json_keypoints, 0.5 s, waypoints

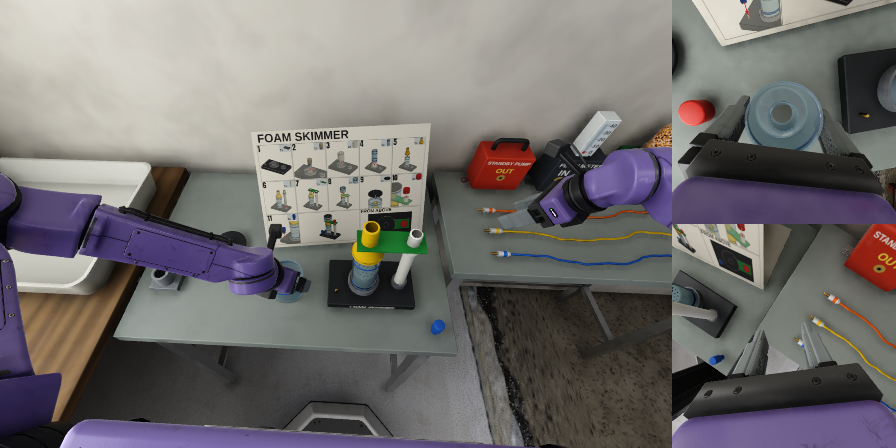R 526 -345 205, 35 31 -88, 68 -73 2, 48. L 435 137 41, 37 -12 -92, -30 -95 0, 91. Base. Head 3 53. Camera 124 4 689, 59 3 -80, 5 -100 0
{"right": {"points": [483.8, -382.5, 310.5, 503.1, -320.5, 204.0, 549.5, -370.0, 205.3]}, "left": {"points": [390.3, 150.8, 151.0, 418.4, 83.7, 40.5, 451.7, 190.0, 40.6]}, "base": [0.0, 0.0, 0.000], "head": [0.052, 0.933]}

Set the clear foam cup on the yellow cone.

{"right": {"points": [483.8, -382.6, 310.4, 503.1, -320.5, 203.9, 549.6, -370.0, 205.2]}, "left": {"points": [391.4, 150.3, 149.6, 421.4, 88.6, 39.2, 451.2, 184.2, 39.2]}, "base": [0.1, 0.0, 0.000]}
